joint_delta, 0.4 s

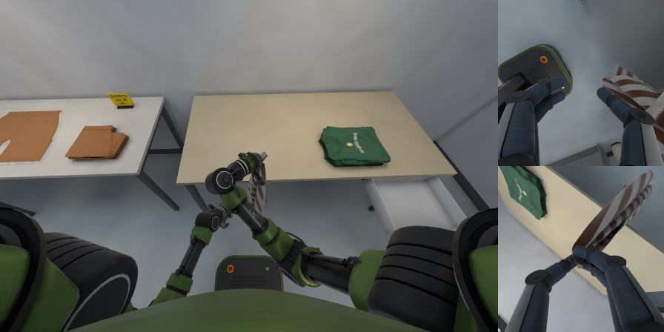R joints -50 9 115 -84 -101 -108, 489 -39 1132, 56 -34 -76, -39 70 -60, 0, tips 0 -8 143, 12 -2 144, -12 3 146. L joints -15 -24 104 22 -36 154, 365 106 798, 8 -10 -99, 86 -50 12, 47, tips 0 33 146, 12 -32 146, -12 -31 146. Torso joints 722. Base. Head 0 57. Camera 102 1 1714, 54 0 -84, 0 -100 0

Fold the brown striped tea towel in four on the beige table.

Rt500526484i500482489m500477487 L406504501389515473493t500497499i500502500m500502500 E499500
